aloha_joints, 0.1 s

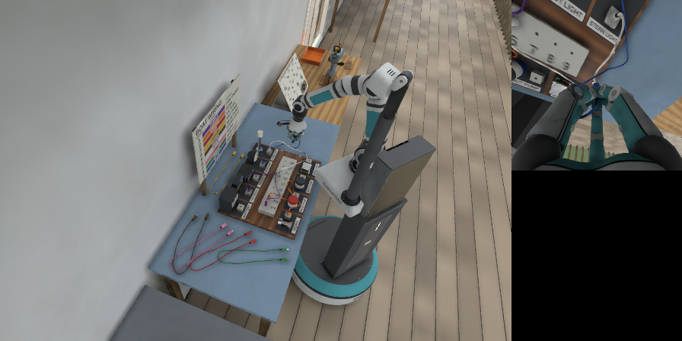R joints -24 7 127 -4 43 101, 441 161 975, 7 -2 -100, 27 -96 4, 0, tips 0 -7 145, 7 -2 146, 5 6 146, -5 7 146, -8 -2 146. Torso joints 664. Base. Camera -575 1032 2196, 56 -35 -76, -49 -87 4
[-0.426, 0.113, 2.221, -0.070, 0.751, 1.767, 0.00, 0.000, -0.007, 0.145, 0.007, -0.002, 0.146, 0.005, 0.006, 0.146, -0.005, 0.007, 0.146, -0.008, -0.002, 0.146, 0.664, 0.000, 0.000, 0.000]

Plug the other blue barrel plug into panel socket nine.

[-0.521, 0.156, 2.193, -0.067, 0.779, 1.657, 0.26, 0.000, 0.021, 0.122, -0.031, 0.010, 0.106, -0.019, -0.026, 0.107, 0.018, -0.025, 0.108, 0.030, 0.010, 0.107, 0.664, 0.000, 0.000, 0.000]
